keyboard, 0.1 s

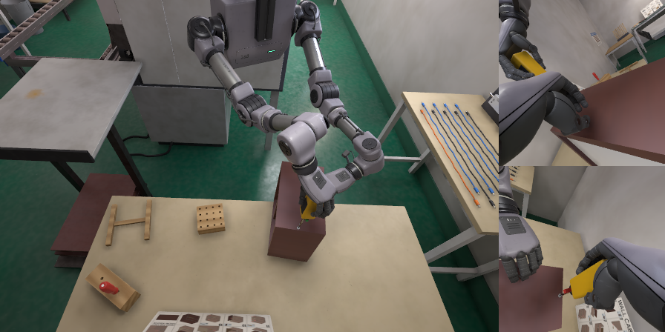R 211 644 369, -4 100 -2, 80 2 -60, 29, tips -12 21 118, 22 58 122, 5 72 125, -14 81 122, -32 66 109. L 267 776 471, -42 88 -21, 80 47 38, 14, tips 14 -33 123, 22 -62 125, 5 -62 125, -12 -63 122, -32 -64 110. Base. Camera 1855, 3 79 61, 100 -3 0

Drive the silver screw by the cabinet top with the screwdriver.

R> w1 q1 x15 L> z28
